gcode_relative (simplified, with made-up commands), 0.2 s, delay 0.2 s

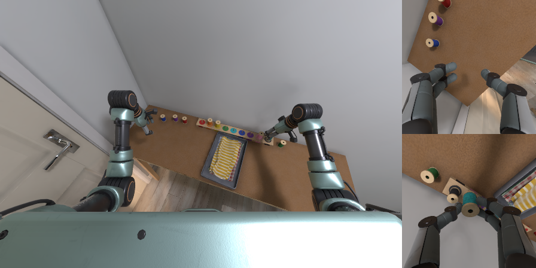R 522 -383 128, 21 7 -97, -33 94 0, 22, tips 0 -19 145, 12 20 146, -12 19 146. L 544 262 173, 22 -6 -97, -95 -25 -20, 44, tips 0 31 146, 12 -30 146, -12 -30 147. Base. Head 0 56. Camera 124 -1 732, 56 0 -83, 0 -100 0

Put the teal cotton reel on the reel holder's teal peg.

T1 G91 G1 X16.3 Y30.8 Z0.0 A0.0 B0.0 C1.4 S6.6
T2 G91 G1 X0.0 Y0.3 Z-0.1
